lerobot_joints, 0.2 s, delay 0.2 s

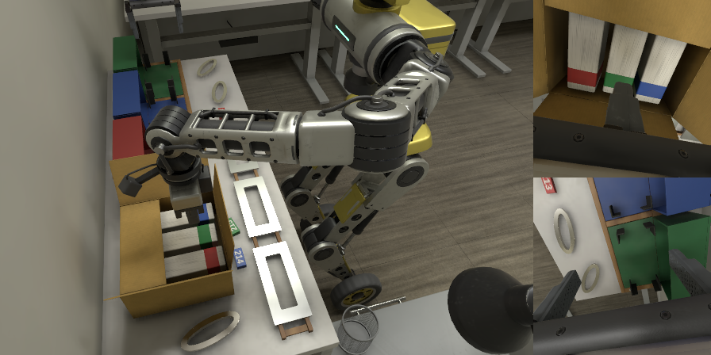R joints 122 45 -119 76 112 -91 -64, 513 -313 217, 0 0 -100, 100 -1 0, 110. L joints 112 44 -118 79 108 -82 29, 519 290 138, -1 1 -100, -2 -100 -1, 0. Torso joints 373. Base. Camera 505 737 711, -19 -65 -74, -96 28 0
{"right_j1.pos": 121.7, "right_j2.pos": 45.0, "right_j3.pos": -118.6, "right_j4.pos": 76.0, "right_j5.pos": 112.3, "right_j6.pos": -90.6, "right_j7.pos": -63.7, "right_grip.pos": 100, "left_j1.pos": 112.1, "left_j2.pos": 43.6, "left_j3.pos": -118.0, "left_j4.pos": 78.8, "left_j5.pos": 108.1, "left_j6.pos": -82.2, "left_j7.pos": 28.6, "left_grip.pos": 0, "t1.pos": 372.5, "forward.pos": 0.0, "left.pos": 0.0, "turn_left.pos": 0.0}

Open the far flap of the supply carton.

{"right_j1.pos": 121.7, "right_j2.pos": 45.0, "right_j3.pos": -118.6, "right_j4.pos": 76.0, "right_j5.pos": 112.3, "right_j6.pos": -90.6, "right_j7.pos": -63.7, "right_grip.pos": 100, "left_j1.pos": 110.8, "left_j2.pos": 40.6, "left_j3.pos": -118.2, "left_j4.pos": 73.0, "left_j5.pos": 105.8, "left_j6.pos": -74.6, "left_j7.pos": 26.5, "left_grip.pos": 0, "t1.pos": 372.0, "forward.pos": -0.2, "left.pos": 0.0, "turn_left.pos": 0.0}
